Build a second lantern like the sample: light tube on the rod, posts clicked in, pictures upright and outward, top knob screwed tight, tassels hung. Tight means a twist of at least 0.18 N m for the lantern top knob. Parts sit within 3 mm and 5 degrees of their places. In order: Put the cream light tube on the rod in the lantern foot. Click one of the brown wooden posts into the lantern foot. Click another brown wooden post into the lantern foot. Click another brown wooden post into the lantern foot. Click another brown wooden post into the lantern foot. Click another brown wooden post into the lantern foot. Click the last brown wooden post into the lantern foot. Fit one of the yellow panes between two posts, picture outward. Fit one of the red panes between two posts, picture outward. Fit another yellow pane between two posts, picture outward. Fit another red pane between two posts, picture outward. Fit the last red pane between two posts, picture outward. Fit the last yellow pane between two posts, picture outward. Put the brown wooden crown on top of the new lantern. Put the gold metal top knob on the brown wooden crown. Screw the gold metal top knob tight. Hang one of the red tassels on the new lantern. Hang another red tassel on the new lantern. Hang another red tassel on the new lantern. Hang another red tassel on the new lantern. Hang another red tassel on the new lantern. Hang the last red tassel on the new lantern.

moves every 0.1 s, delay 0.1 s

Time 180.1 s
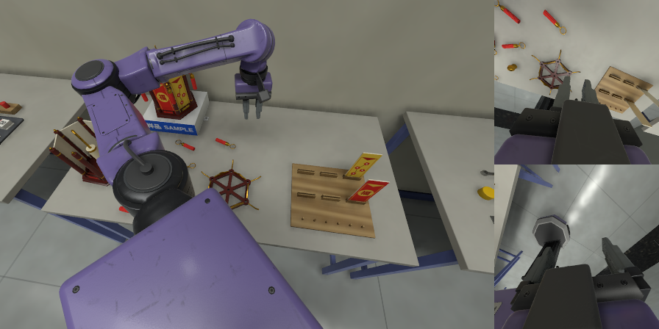C557 R621595192500600500562500421094e585579127 L507617366499600500600501502026e425573343 E552557

L561510470500534500500
L561510470500533499500e555508520
L561510470499533499500e559511517
L562510470499533499500e560512512
L562510470500534499500e562512507
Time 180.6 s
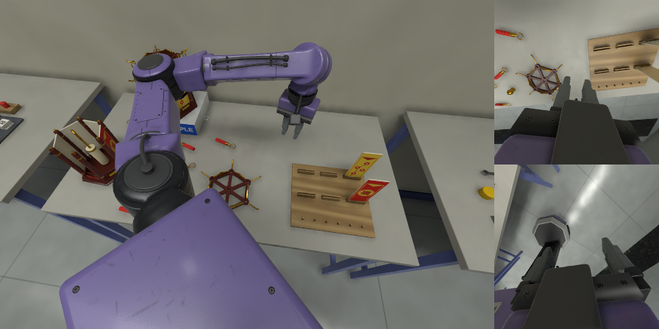C557 R621594192500600500562500421094e585579127 L536621351499600500586501449026e451575354 E552557

L562509470500534499500e564513501
L561510470500533499500e565516495
L562510470500533499500e563514490
L562511471500533499500e563514484
L562511471500533499500e562514478
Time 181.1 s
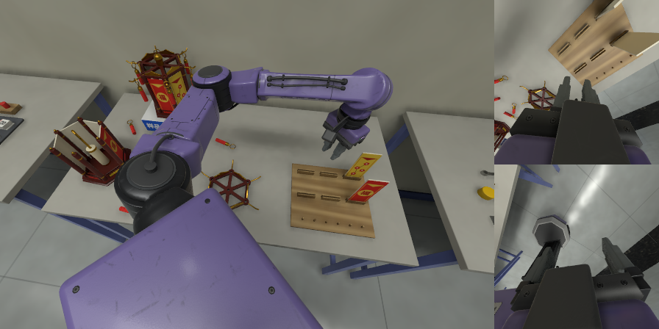C557 R621595192500600500562500421094e585579127 L565626337499600500547500412026e481582354 E552557

L561510471500533499500e560514472
L558510472500532499500e556512468
L553509474500529499500e550510466
L542508480500523499500e539507470
L531505486501517499500e527504476
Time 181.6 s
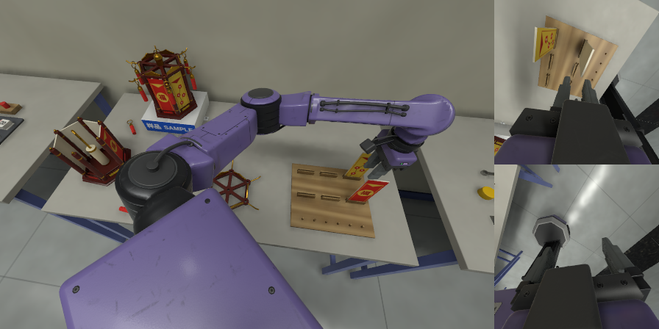C557 R621595192500600500562500421094e585579127 L592631324499600499497499400026e509587341 E552557

L517503494501509499500
hold
L501500502500500499500
hold
hold
